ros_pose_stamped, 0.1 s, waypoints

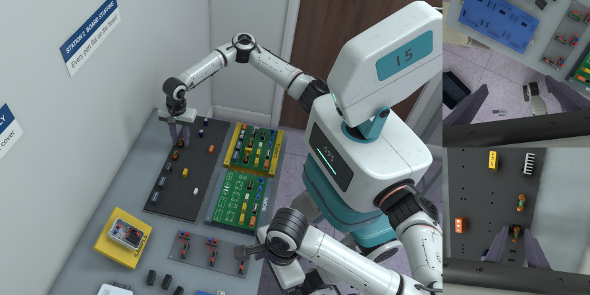R 487 -405 19, 0 0 -100, 82 -57 0, 34. L 436 251 190, 0 0 -100, 0 -100 0, 128. Base. Camera 659 508 1040, -23 -62 -75, -94 34 0
right_pose: {position: {x: 0.4865, y: -0.4048, z: 0.0194}, orientation: {x: 0.887, y: 0.462, z: 0.000, w: 0.000}}
right_gripper: {position: 0.0341}
left_pose: {position: {x: 0.4360, y: 0.2506, z: 0.1902}, orientation: {x: 1.000, y: 0.001, z: 0.000, w: 0.000}}
left_gripper: {position: 0.1280}
base: {forward: 0.0000, left: 0.0000, turn_left: 0.000}

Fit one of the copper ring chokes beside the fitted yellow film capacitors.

right_pose: {position: {x: 0.4868, y: -0.4048, z: 0.0199}, orientation: {x: 0.887, y: 0.461, z: 0.000, w: -0.001}}
right_gripper: {position: 0.0111}
left_pose: {position: {x: 0.4364, y: 0.2509, z: 0.1901}, orientation: {x: 1.000, y: 0.001, z: 0.000, w: 0.000}}
base: {forward: -0.0006, left: 0.0000, turn_left: 0.000}
